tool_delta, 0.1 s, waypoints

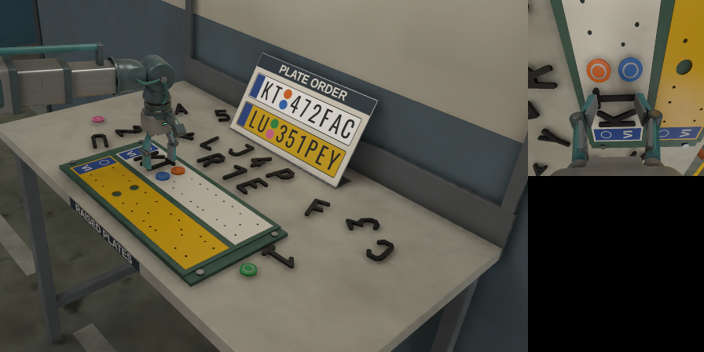R -212 685 1202, 1 100 0, -73 0 -68, 60. Camera 710, 4 51 86, 100 -7 0

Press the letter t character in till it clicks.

R500500505500499499500
